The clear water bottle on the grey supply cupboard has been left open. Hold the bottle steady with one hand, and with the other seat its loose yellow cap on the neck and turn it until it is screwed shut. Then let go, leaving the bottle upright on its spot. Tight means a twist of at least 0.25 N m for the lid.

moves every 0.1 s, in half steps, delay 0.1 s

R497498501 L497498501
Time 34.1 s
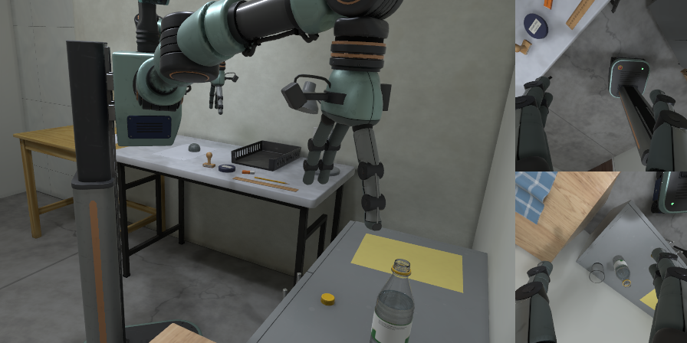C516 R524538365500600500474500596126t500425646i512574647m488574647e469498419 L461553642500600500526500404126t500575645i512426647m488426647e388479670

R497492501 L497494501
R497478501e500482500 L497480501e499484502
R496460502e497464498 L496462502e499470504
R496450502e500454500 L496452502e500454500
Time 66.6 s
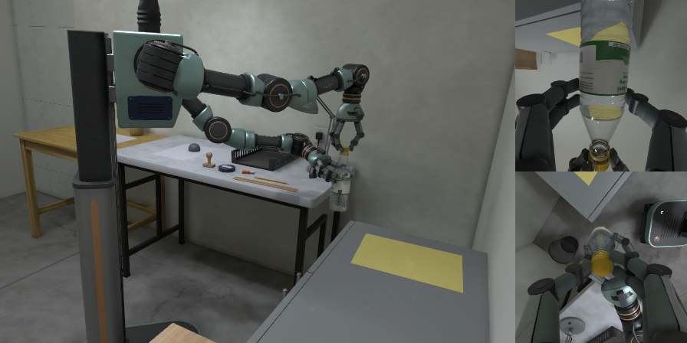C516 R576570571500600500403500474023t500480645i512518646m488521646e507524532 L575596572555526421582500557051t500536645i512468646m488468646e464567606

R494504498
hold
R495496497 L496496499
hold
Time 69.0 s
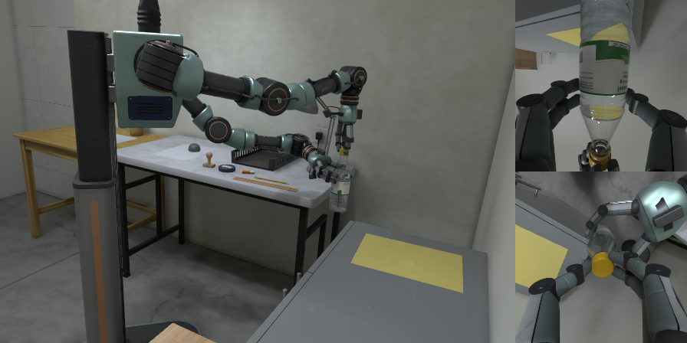C516 R575572571500600499500501600021t500481645i512517646m488520646e506527532 L575596572555526421582501557051t500536645i512468646m488468646e464567606

R494498498498580499500
R496498499498580499500
R496496499500580500500
R496498499501582498500
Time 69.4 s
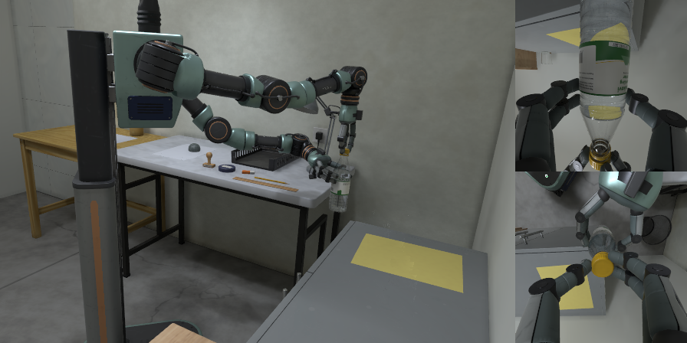C516 R575572572499600498555502583021t500480645i512517646m488520646e507525533 L575596572555526421582501557051t500536645i512468646m488468646e464567606

R496498499501580498500
R496498499500578500500
R496498499500580500500
R494498498498580499500
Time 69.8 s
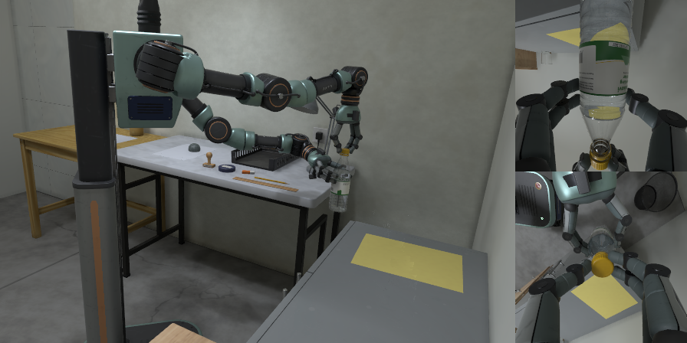C516 R575572572499600499593502537021t500480645i512517646m488520646e507523532 L575596572555526421582501557051t500536645i512468646m488468646e464567606

R495500497498580499500
R495498497500580500500
R495498497501578498500
R495498497501572498500
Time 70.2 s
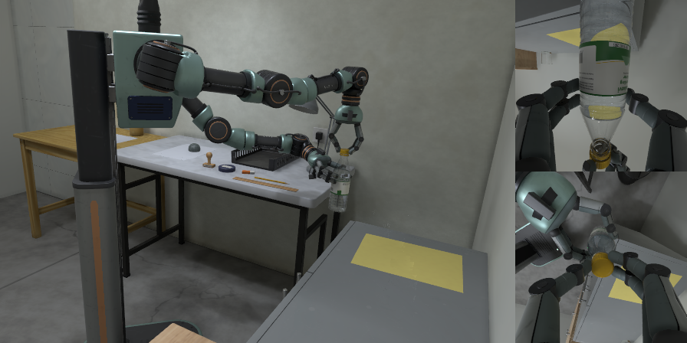C516 R575572572498600499598501479021t500481645i512517646m488520646e508521532 L575596572555526421582501557051t500536645i512468646m488468646e464567606

R495500497500566500500
R495498497500556500500
R495498497500544500500
R495498497500538500500
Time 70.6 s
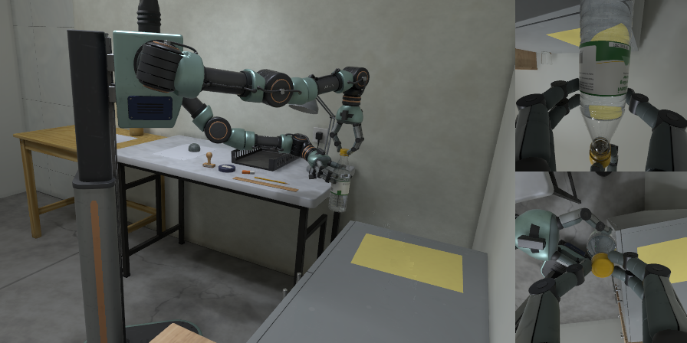C516 R576572572499600499577501436021t500481645i512517646m488520646e508521532 L575596572555526421582501557051t500536645i512468646m488468646e464567606

R493498496500532500500
R492498497501528498500
R492498497501528498500
R492498497500528500500
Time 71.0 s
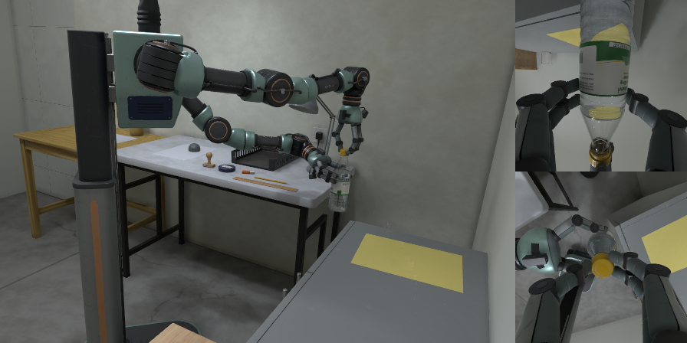C516 R576572572499600500559501419021t500481645i512517646m488520646e508521532 L575596572555526421582501557051t500536645i512468646m488468646e464567606

R495498497500528500500
R495498497500528500500
R493498496500526500500
R493498496500520500500
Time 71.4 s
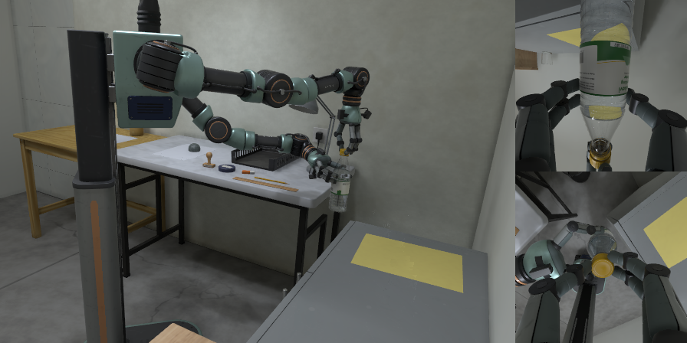C516 R576572572499600500541500409021t500481645i512516646m488520646e508521532 L575596572555526421582501557051t500536645i512468646m488469646e464567606

R493498496500514500500
R495498497501512498500
R493498496501510498500
R493498496500510500500
